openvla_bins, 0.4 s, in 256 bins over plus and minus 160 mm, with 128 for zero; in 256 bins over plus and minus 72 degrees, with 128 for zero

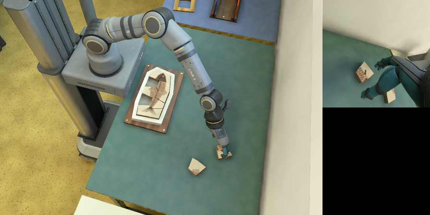R 224 146 1026, 0 47 88, 39 81 -44, 70, tips 13 -2 105, 20 80 106, 5 81 106. Base. Camera 1025, 0 -49 -87

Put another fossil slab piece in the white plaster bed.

138 136 134 128 133 137 221 128 128 128 128 128 128 128 128 128 128 128 128
